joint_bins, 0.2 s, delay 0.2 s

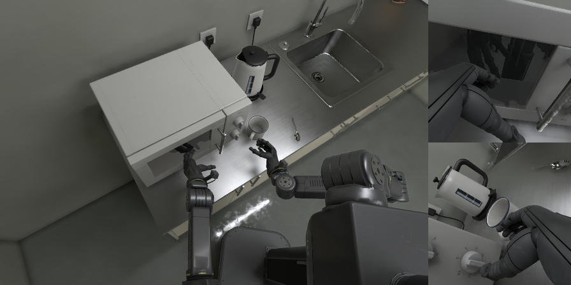R joints -56 11 5 127 113 64 27, 205 -430 117, 86 -49 -11, -49 -78 -38, 56, tips 12 5 105, 18 74 106, 3 74 105, -11 74 102, -23 76 91. L joints 56 -11 -92 65 -134 22 -103, 403 -324 144, -38 -67 -64, -87 49 0, 81, tips 13 11 103, 17 -86 105, 3 -89 106, -11 -90 102, -24 -88 86. Torso joints 925. Camera 364 -10 931, 1 -44 -90, -99 -14 6

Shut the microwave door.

143 120 129 125 134 133 133 178 128 128 128 128 128 128 128 128 128 128 128 128 128 128 128 126 153 132 158 119 133 133 255 128 128 128 128 128 128 128 128 128 128 128 128 128 128 128 128
